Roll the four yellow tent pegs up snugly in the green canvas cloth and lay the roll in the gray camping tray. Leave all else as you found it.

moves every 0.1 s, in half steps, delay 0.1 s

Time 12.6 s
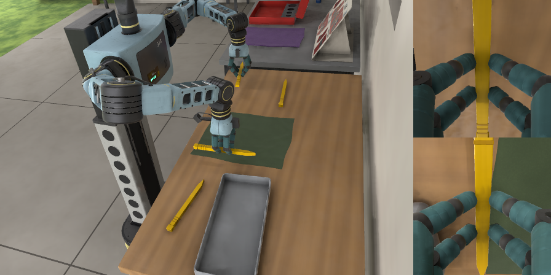C539 R494688460500600500530500596009t519489631i519513631m481513631r481488631e439607414 L516688586500600500598500480009t519512631i519488631m481488631r481513631e470630647

R529498563500422500500e554496535
R531496569502414499500
R533496570502414499500
R530496570502412499500
R530496570502414499500
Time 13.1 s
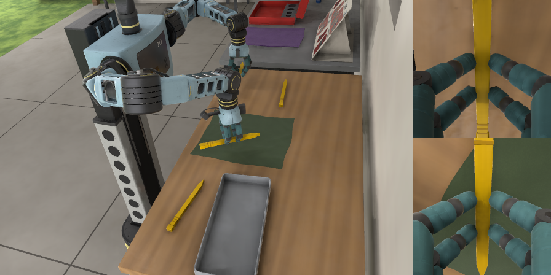C539 R501688473500600500473500596009t519489631i519513631m481513631r481488631e449607420 L516688586500600500598500480009t519512631i519488631m481488631r481513631e470630647

R529496568502414499500
R531496569502414499500
R530498567502414499500
R528504561502416499500
R522514553500422497500
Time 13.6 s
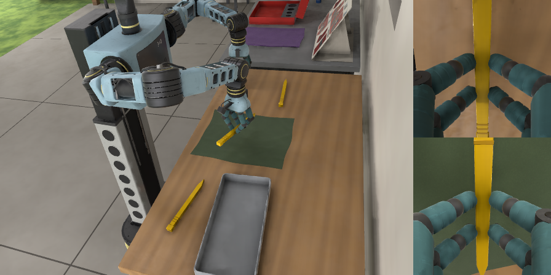C539 R508687488499600500421499561009t519489631i519513631m481513631r481488631e460609430 L516688586500600500598500480009t519512631i519488631m481488631r481513631e470630647

R516532538500446497500
R508550524e523524528
R503558510
R501556504 L499498498
R497542500
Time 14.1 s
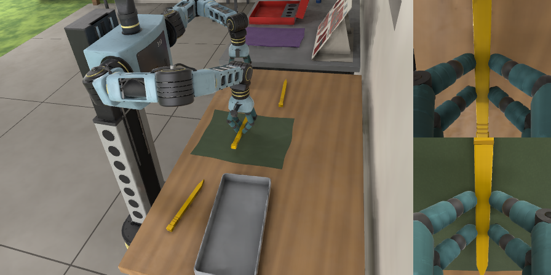C539 R511696495500600500406500535009t519489631i519513631m481513631r481488631e466614438 L516688586500600500598500480009t519512631i519488631m481488631r481513631e470630647

R497528500t500506498i500489496m500490496r500510496 L497498492
R498514497500500500500t500502500i500496499m500496499r500503499 L491498457500502500500
Rt500499500i500501500m500501500r500499500 L484498415500504500500
R499500498t500497500i500503500m500503500r500497500 L481496384500506500500
R499494498t500497500i500504500m500504500r500497500 L480496373499506498500
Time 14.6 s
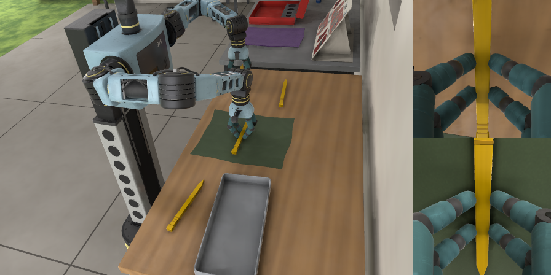C539 R511701495500600500406500535012t519487631i519515631m481514631r481486631e467617438 L515688578500600500598500478009t519512631i519488631m481488631r481513631e476629645

R497466500t500498500 L478496370499508498500e618464414
R495434496t500495500i500505500m500505500r500495500 L476496371497508500500
R483420478t500493500i500505500m500506500r500493500 L476496371498508501500
R468426454500502500500t500493500i500505500 L476496371498506501500
R451452424500504500500 L475496369498506501500
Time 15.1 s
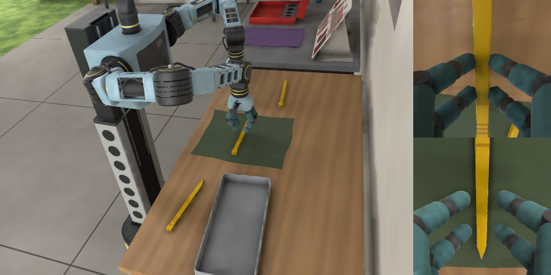C539 R510691493500600500406500535024t519480631i519521631m481520631r481480631e466613437 L511688550500600501596500473009t519512631i519488631m481488631r481513631e501622628

R437476402500506500500m500502500 L476496368497506500500
R430494390r500499500 L476496368497508500500e555486367
R425500386500506503500 L478496370497508500500e542488366
R424502385500506503500 L478496370497508500500e530492363
R424502385500506503500 L479498371497508500500
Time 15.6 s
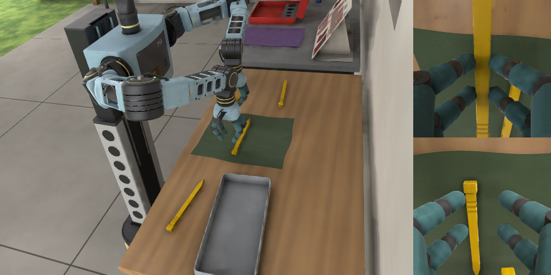C539 R497686472501600501408500538030t519477631i519523631m481523631r481477631e450609419 L507687523500600501595501468009t519512631i519488631m481488631r481513631e516618600

R425504386498506501500 L478504374
R425504386498506501500 L480514386497506500500
R424504387498506501500e372526458 L483532418
R425502389500506503500 L491548452
R426502391 L497558482
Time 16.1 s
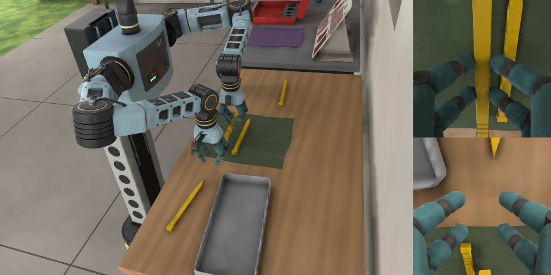C539 R482687447501600501409501542030t519477631i519523631m481523631r481477631e423614406 L503690499499600501593501464009t519512631i519488631m481488631r481513631e518620574

R426502391498506501500 L500556497
R426504388497506502500 L500544503
R427506389497506502500 L500528503t500493497i500512495m500511495r500490496
R438522407 L500514503t500498499i500504499m500504499r500497499
R452536429497504502500 Lt500501500i500499500m500499500r500501500
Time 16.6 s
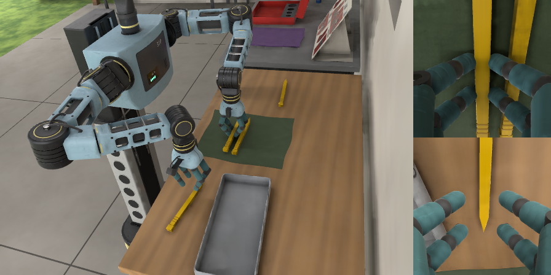C539 R467688424501600502411500546030t519477631i519523631m481523631r481477631e395625404 L503700498500600500593500464009t519513631i519488631m481488631r481513631e518625570

R469534458 Lt500503500i500497500m500497500r500503500
L501494502t500504500i500496500m500496500r500504500
L500466503
L502434506t500505500i500494500m500494500r500505500
R498500501 L517420522t500506500i500493500m500493500r500506500
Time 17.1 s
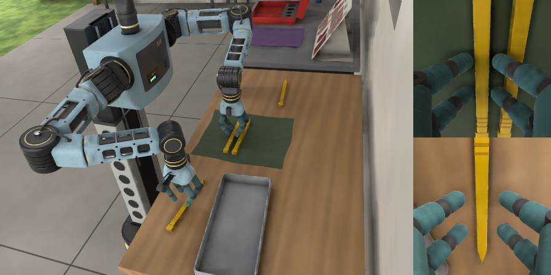C539 R462693416500600501412500547030t519477631i519523631m481523631r481477631e387629406 L503698498500600500593500464017t519517631i519483632m481484631r481517631e518625571

L536426545
L561452572500498500500
L580478590500496500500
L588496601e494496599
L591502605502496499500
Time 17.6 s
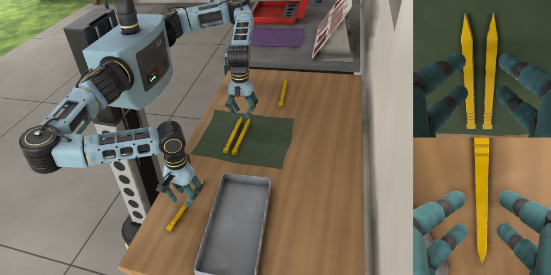C539 R462693416500600500412500547030t519477631i519523631m481523631r481477631e387629406 L514686510500600499594500465029t519523631i519477632m481477631r481523631e518619584

L591502605502496499500
L592502603502494499500
L593502605
L593502605502494499500
L592502606
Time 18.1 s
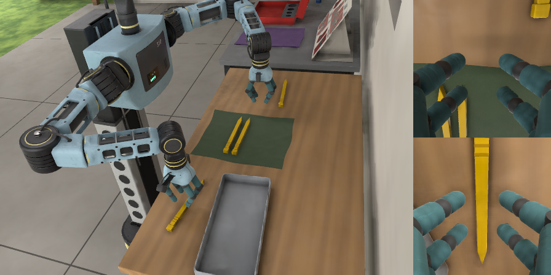C539 R462693416500600500412500547030t519477631i519523631m481523631r481477631e387630406 L534687531500600499595500468030t519523631i519477632m481477631r481523631e515620604

L592502606502496499500
L592502606502496499500e479504543
L588504601502496499500e482500533
L575520587502496499500
L557536567
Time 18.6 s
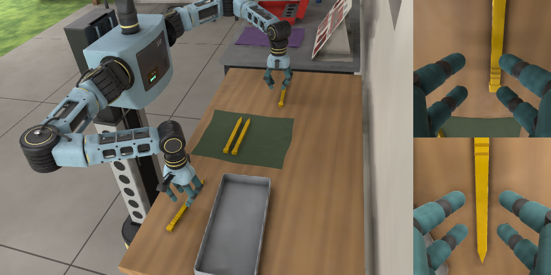C539 R462693416500600500412500547030t519477631i519523631m481523631r481477631e387629406 L553688553500600499596500471030t519523631i519477632m481477631r481523631e510622615

L535534541502498499500
hold
hold
hold
hold
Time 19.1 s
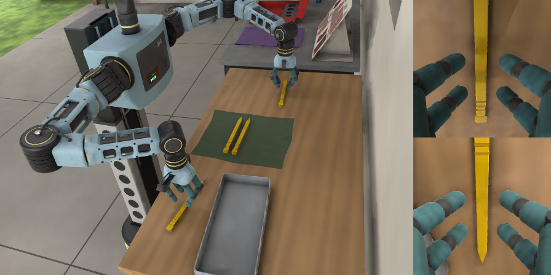C539 R462693416500600500412500547030t519477631i519523631m481523631r481477631e387629406 L559693560500600500596500472030t519523631i519477632m481477631r481523631e509623616

R503514510 L497514502
R508526517 L498530504
R508532517 L498536504
R504528512 L498532504
R501526504 L497526502
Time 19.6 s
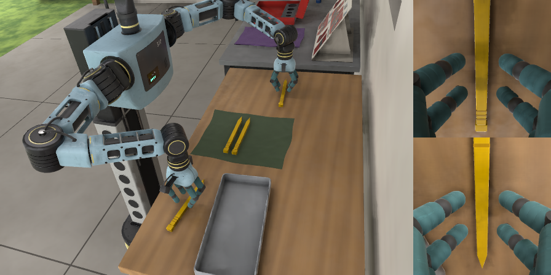C539 R463697418500600500412500547030t519477631i519523631m481523631r481477631e389629405 L559697561500600500596500472030t519523631i519477632m481477631r481523631e509625616

R497522502 L497522502
R498516501 L498514501
L498508501
hold
Rt500505500i500495500m500495500r500505500 Lt500495500i500506499m500506499r500495500
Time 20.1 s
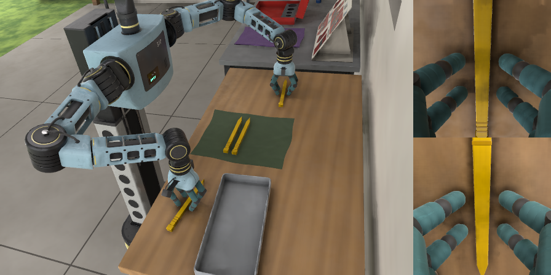C539 R464701419500600500412500547030t519477631i519523631m481523631r481477631e390628405 L559701561500600500596500472030t519523631i519477632m481477631r481523631e510626616

hold
Rt500505500i500495500 L498498501i500506500m500506500r500495500
Rt500505500i500495500m500495500r500505500 Lt500495500i500505500m500505500r500495500
Rt500505500i500495500m500495500r500505500 Lt500495500i500505500m500504500r500495500
Rt500505500i500495500m500495500 Li500505500m500505500r500495500
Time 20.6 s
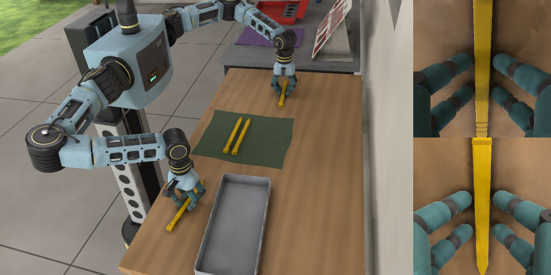C539 R464701419500600500412500547017t519484631i519517631m481517631r481483631e390628405 L559701561500600500596500472017t519516631i519484631m481484631r481517631e510626616

Rt500505500i500495500m500495500r500505500 Lt500495500i500505500m500505500r500495500
Rt500505500i500495500m500495500r500505500 Lt500500501i500502500m500505500r500495500
Rt500501500i500499500m500499500r500501500 Lt500498499i500504499m500503499r500497499
Rt500504498i500493497m500494497r500505498 Lt500495497i500509496m500508496r500492496
Rt500508496i500487494m500488495r500511495 Lt500490496i500514494m500513494r500486494
Rt500510495i500484492m500485493r500515493 Lt500491496i500515493m500514493r500485493
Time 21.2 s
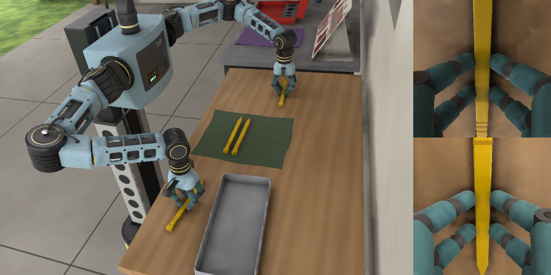C539 R464701419500600500412500547010t519487631i519514631m481514631r481487631e390628405 L559701561500600500596500472010t519513631i519487631m481487631r481513631e510626616

R498494501r500514494 L498494501r500486494
R498474501i500485494 L497474500
R501450504 L496450498
R504432512i500486494 L490432490
R509428518 L486428485
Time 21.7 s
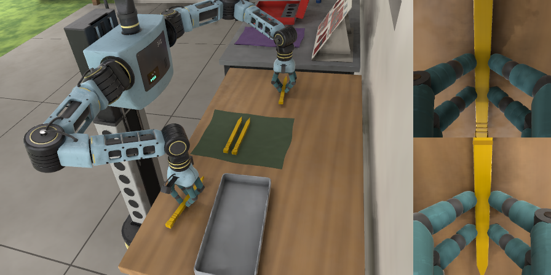C539 R464696419500600500412500547009t519488631i519513631m481513631r481488631e389628405 L559696560500600500596500472009t519513630i519488631m481488630r481513631e509625616

R506448515 L488448487
R504472509 L492472493
L496492498500500500500
hold
hold
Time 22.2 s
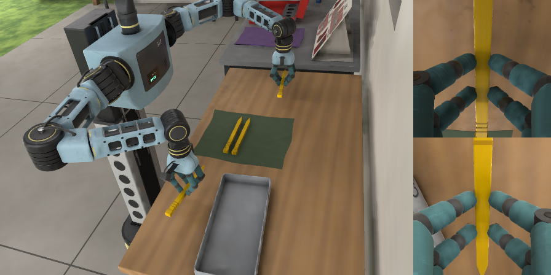C539 R465688421500600500412500547009t519488631i519513631m481513631r481488631e390627405 L558688558500600500596500472009t519513630i519488631m481488630r481513631e509622617

hold
L463498470
L430496440500502500500
L405496416e510486480
L397496409500504500500
L395496409
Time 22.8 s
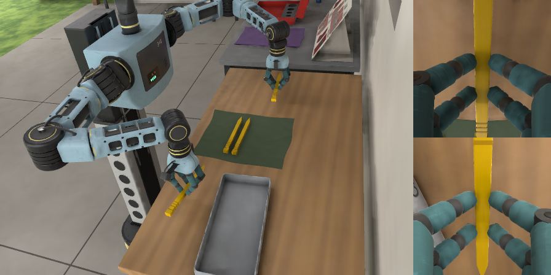C539 R465688421500600500412500547009t519488631i519513631m481513631r481488631e390627405 L549688550501600500596499471009t519513630i519488631m481488630r481513631e510622616

L395498409498504501500
L395498409498504501500
L395498409498504501500
L395496409500504503500
L395496409500504503500
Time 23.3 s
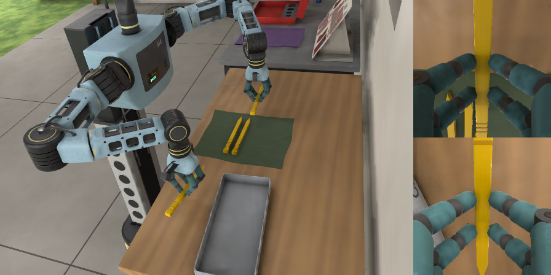C539 R465688421500600500412500547009t519488631i519513631m481513631r481488631e390627405 L527687530501600500595499469009t519513630i519488631m481488630r481513631e514620605

L393496407498504501500e519494406
L396498408498504501500e513490398
L395502409498504501500
L401508414498504501500
L423526433
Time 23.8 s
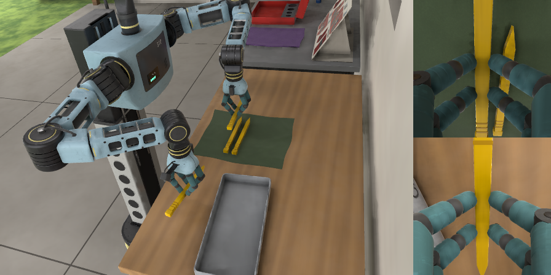C539 R465688421500600500412500547009t519488631i519513631m481513631r481488631e390627405 L505687510501600501594499466009t519513630i519488631m481488630r481513631e518618584

L451546457
L476560481498502501500
L489562496
L497548502
L498532504t500494498i500510496m500510496r500490496
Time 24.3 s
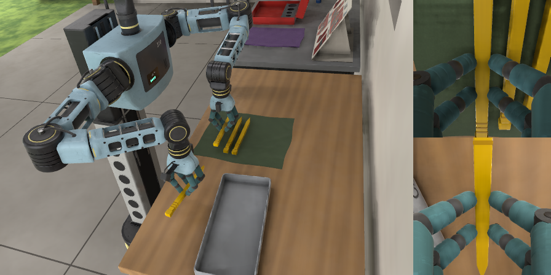C539 R465688421500600500412500547009t519488631i519513631m481513631r481488631e391627405 L495696501500600501594500465009t519513630i519488631m481488630r481513631e518623571

L500516503t500498500i500504499m500503499r500496499
Lt500501500i500499500m500499500r500501500
Lt500503500i500497500m500497500r500503500
Lr500503500
hold
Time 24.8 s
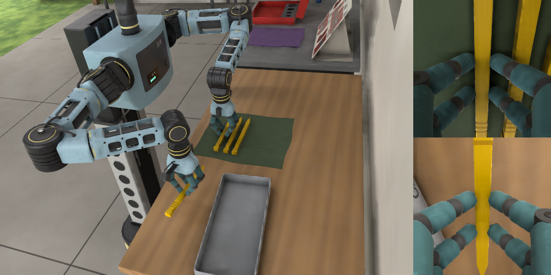C539 R465688421500600500412500547009t519488631i519513631m481513631r481488631e390627405 L495701501500600500593500464012t519515631i519486631m481486631r481514631e518625571

Lt500501500i500498500m500498500r500502500
Lt500501500i500498500
R502498509 Lt500501500i500498500m500498500
R523498540500498500500 Lt500501500r500501500
R545498577500496500500 L498494501
R562496603500494500500 L500468503
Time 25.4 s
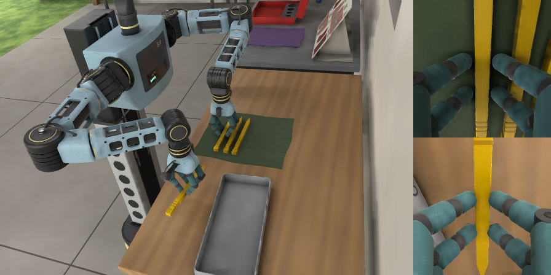C539 R466688423500600500412500547009t519488631i519513631m481513631r481488631e392627404 L495701501500600500593500464018t519517631i519483631m481483631r481517631e518625571

R569496616500494500500 L501436504t500503500i500497500m500497500r500503500
R568496619502494499500 L506418515
R568496619502494499500 L513418528r500502500
R568496619502494499500 L527434550
R570496620502494499500 L539450569
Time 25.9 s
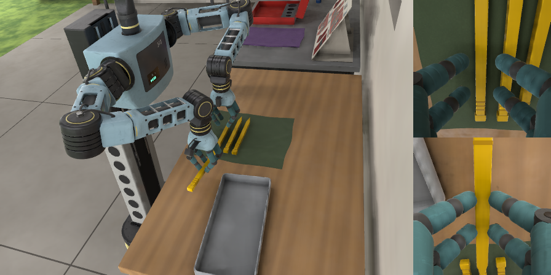C539 R480688445499600499410500543009t519488631i519513631m481513631r481488631e418618404 L496689503501600500593499464023t519520631i519480631m481480631r481520631e518619575

R570496620500494497500e629478553 L547462583
R570498620502494499500e625484564 L550468587
R570496620500494497500e615486571 L550468587
R568498619503494498500e608494581 L550470587
R570496617502494496500e600500587 L550470587
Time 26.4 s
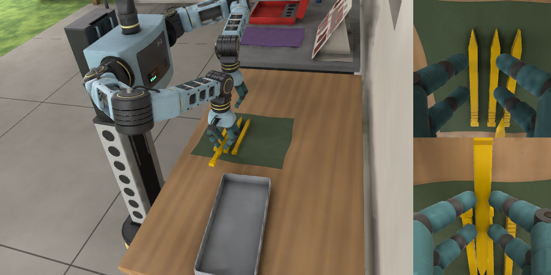C539 R495687470499600499408499539009t519488630i519513631m481513631r481488631e446613416 L505680518500600499593499464024t519520631i519480631m481480631r481520631e517616594

R568500614502494499500 L551470589
R558512601500494497500 L551470589
R545530581t500508497r500514493 L550470587
R527544550 L549470586
R513550520 L547472580
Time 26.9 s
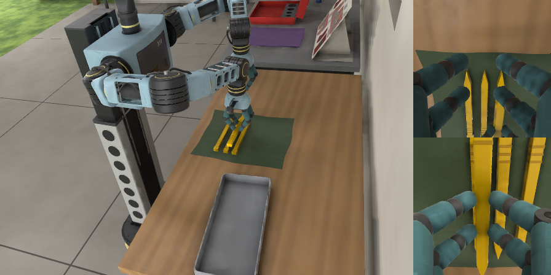C539 R509689493499600499406500535009t519488631i519513631m481513631r481488631e464615434 L517674537500600499593500464024t519520631i519480631m481480631r481520631e510616613

R504542505 L532480556
R499530498502500499500t500506498i500489496m500490496r500510496 L517490530
Rt500502500i500496499m500496499r500504499 L504496509
Rt500499500i500501500m500501500r500499500
Rt500497500i500503500m500503500r500497500
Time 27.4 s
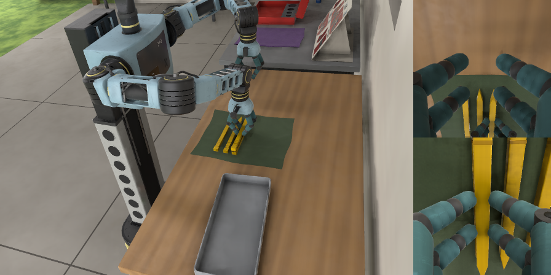C539 R511697495500600499406500535010t519488631i519513631m481513631r481487630e467620437 L523670548500600500593500464024t519520631i519480631m481480631r481520631e505617622

R497500500t500497500i500504500m500503500r500497500
hold
Rt500498500
Rt500498500m500501500r500499500
Rm500501500r500499500
Rm500501500r500499500
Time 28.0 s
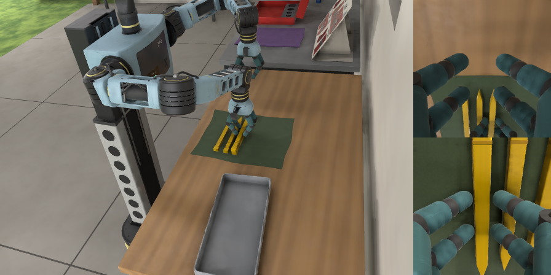C539 R511698495500600500406500535018t519483631i519518631m481517631r481484631e467620437 L523670548500600500593500464024t519520631i519480631m481480631r481520631e505617622

R497494500m500501500r500499500
R496468498
R491442494t500497500i500502500m500503500r500497500
R467436480
R441448461
R418468447
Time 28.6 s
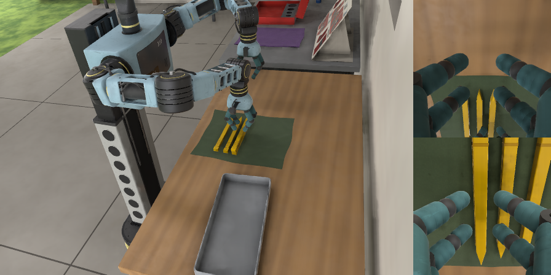C539 R509691495500600500406500535022t519481631i519519631m481519631r481481631e465616435 L523670548500600500593500464024t519520631i519480631m481480631r481520631e505617622

R405486436
R397498432
R396502431e416494428
R394502432e407494432
R394502432 Le500496500
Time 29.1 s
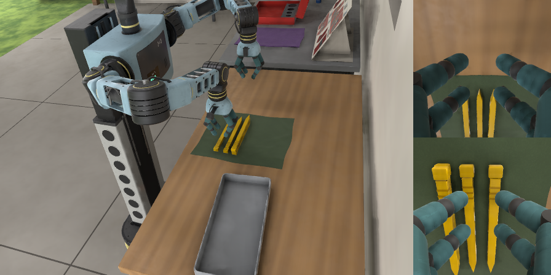C539 R490687482501600500406501535024t519480631i519520631m481520631r481480631e450613419 L523670548500600500593500464024t519520631i519480631m481480631r481520631e505617622

R401502431
R412502436
R441502454
R468502477
hold
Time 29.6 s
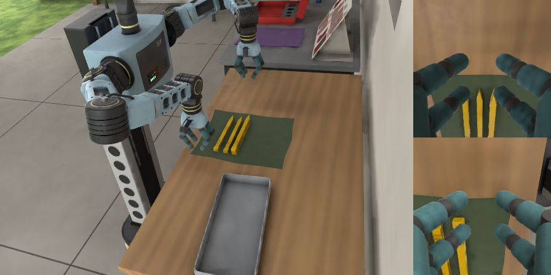C539 R471687468501600500406501535024t519480631i519520631m481520631r481480631e429614407 L523670548500600500593500464024t519520631i519480631m481480631r481520631e505617622

L500500503
hold
R497500500
L481506484
L457522455
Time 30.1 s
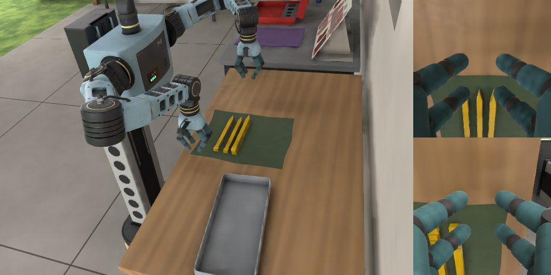C539 R470687467500600500406500535024t519480631i519520631m481520631r481480631e427615407 L523670548500600500593500464024t519520631i519480631m481480631r481520631e505617622

L432538429
L417544415e543494423
L411546411
L410546410
L410546410
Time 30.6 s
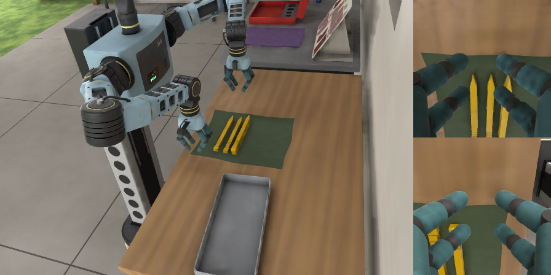C539 R470687467500600500406500535024t519480631i519520631m481520631r481480631e427615407 L511677534501600501593500464024t519520631i519480631m481480631r481520631e512616610

L410548410
L410548410
L410548410
L423550420
L443556440e499524411
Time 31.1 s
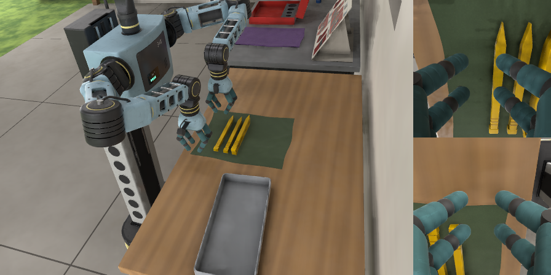C539 R470687467500600500406500535024t519480631i519520631m481520631r481480631e427615407 L492687515501600501593500464024t519520631i519480631m481480631r481520631e518619585

L469558461
L490556480
L507546490
L520528493
L525512494
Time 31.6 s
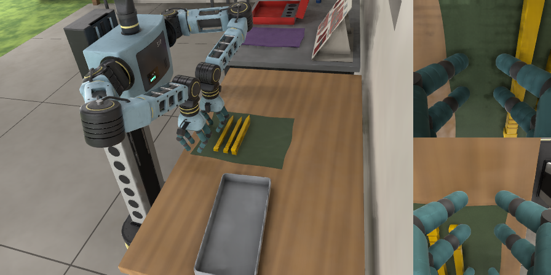C539 R470687467500600500406500535024t519480631i519520631m481520631r481480631e427615407 L486699506500600501593500464024t519520631i519480631m481480631r481520631e518624572

L528502491
L527500490
L527498490
R501502514 L528498491
R502508536500502500500 L528498491
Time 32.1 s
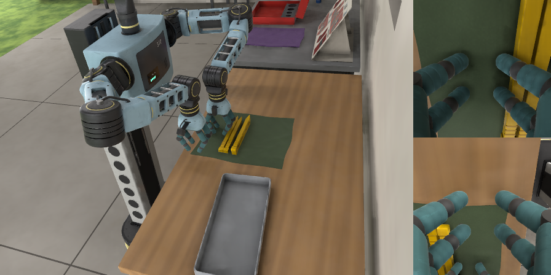C539 R470687467500600500406500535024t519480631i519520631m481520631r481480631e427615406 L492701504500600500593500464024t519520631i519480631m481480631r481520631e518625572

R505514556 L515496504
R506518568 L494488525
R506520568 L475484551
R505522566 L471484572
R505526556 L475490586
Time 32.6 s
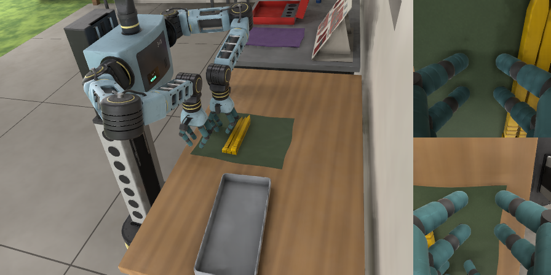C539 R471690477500600499407500536024t519480631i519520631m481520631r481480631e440614412 L493699506500600500593500464024t519520631i519480631m481480631r481520631e518624575

R504532542 L481494594
R502538526e533512520 L483502588
R502542516 L484512572
R502536509 L485516551501500502500
L490512527
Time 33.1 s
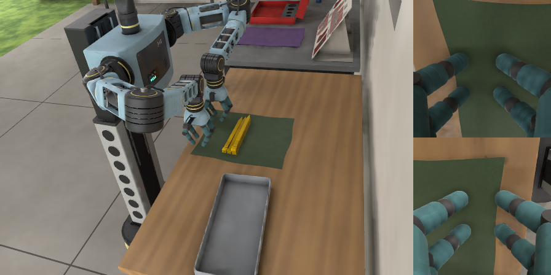C539 R472698485500600499407500536024t519480631i519520631m481520631r481480631e450617418 L489699524501600499593499464024t519520631i519480631m481480631r481520631e518623591

R498508501
hold
hold
hold
hold
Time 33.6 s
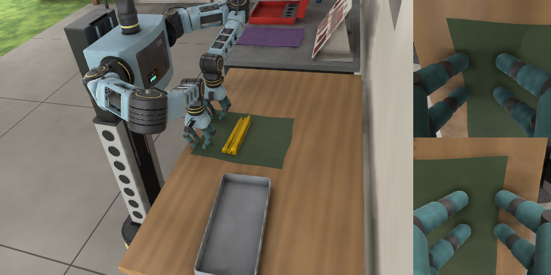C539 R473700486500600500407500536024t519480631i519520631m481520631r481480631e451618418 L488700527500600500593500464024t519520631i519480631m481480631r481520631e517624594

R504500499 L503500500
R508502497 L504504499
R506506498 L503508500
R502510499 L501512502
R500510500 L500510500
R500508500t500505500i500494500m500495500r500504500 L498508501t500496500i500505500m500504500r500495500
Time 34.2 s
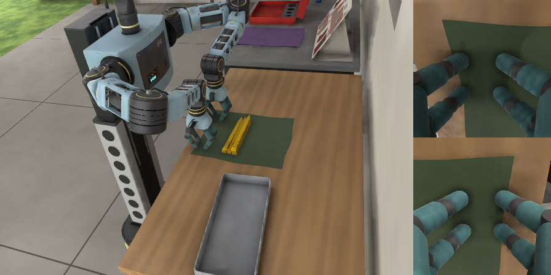C539 R474701486500600500407500536024t519480631i519520631m481520631r481480631e451619418 L489701527500600500593500464024t519520631i519480631m481480631r481520631e517624594

R502506499i500495500 L500506500i500504500
R504504499t500505500i500495500r500504500 L504506499t500496500i500504500
R506504498t500505500i500495500m500495500r500504500 L506504498t500496500i500504500m500504500r500495500
R506504498t500505500i500495500m500496500r500504500 L506504498t500496500i500504500m500504500r500496500
R506502498t500505500i500495500m500496500r500504500 L506502498t500496500r500496500
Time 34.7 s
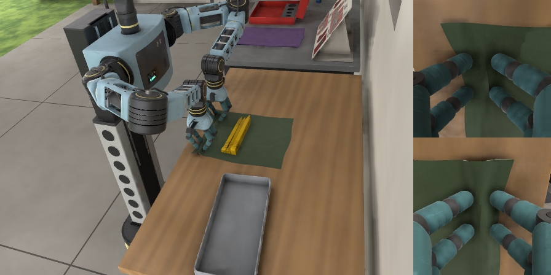C539 R474701485500600500407500536013t519485631i519514631m481515631r481484631e451619419 L490701527500600499593500464015t519515631i519484631m481483631r481515631e517625594

R506502498t500505500i500495500m500496500r500504500 L504502499t500496501i500504501m500504501r500496501
R505502496t500505500i500495500m500496500r500504500 L504502499t500496501i500504501m500504501r500496501
R505502496t500505500i500496500m500496500r500504500 L506504498t500496500m500504500r500496500
R503502498t500505500i500496500m500496500r500504500 L506504498t500495500i500505500m500505500r500495500
R504504499t500505500i500495500m500496500r500504500 L506504498t500495500i500505500m500505500r500495500
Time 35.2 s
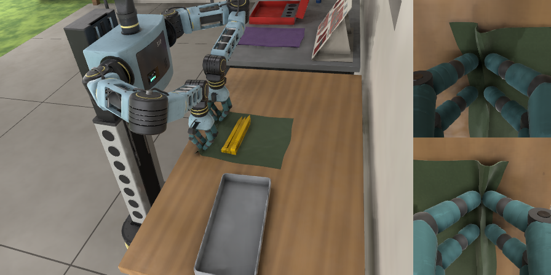C539 R476701485500600500407500536000t519492631i519508631m481510631r481490631e451619418 L491701526500600500593500464004t519509631i519489631m481489631r481509631e517624595

R503504498t500506500m500496501r500504501 L504502499t500495500i500505500m500505500r500495500
R502504499t500501499i500499499m500496500r500502500 Lt500495500i500501500m500505500r500495500
Rm500494500r500499500 Lm500506499r500494499
Rm500493499r500500499 Lt500499499m500507499r500494499
Rt500506498i500492497m500493497r500508497 Lt500495498i500508497m500507497r500493497
